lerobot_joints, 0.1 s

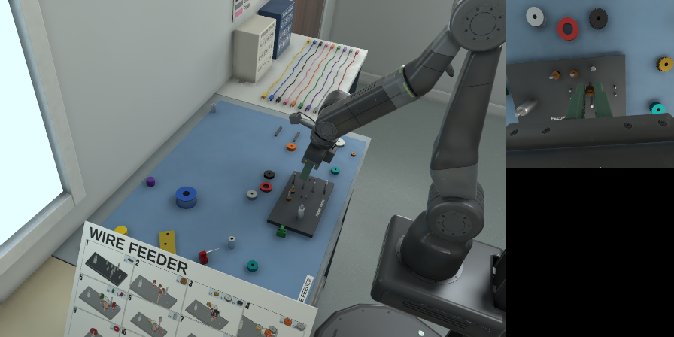R joints -1 20 116 0 32 0, 425 -61 929, 21 0 -98, 1 -100 0, 12. Torso joints 440. Base. Camera 253 843 1688, 26 -72 -64, -92 -39 7
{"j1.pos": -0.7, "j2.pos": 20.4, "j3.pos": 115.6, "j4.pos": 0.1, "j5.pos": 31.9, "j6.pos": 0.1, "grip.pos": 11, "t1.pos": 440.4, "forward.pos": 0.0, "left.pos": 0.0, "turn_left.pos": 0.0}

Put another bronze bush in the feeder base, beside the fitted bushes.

{"j1.pos": -0.7, "j2.pos": 21.0, "j3.pos": 115.8, "j4.pos": 0.2, "j5.pos": 31.2, "j6.pos": 0.0, "grip.pos": 5, "t1.pos": 440.4, "forward.pos": 0.1, "left.pos": -0.1, "turn_left.pos": 0.0}
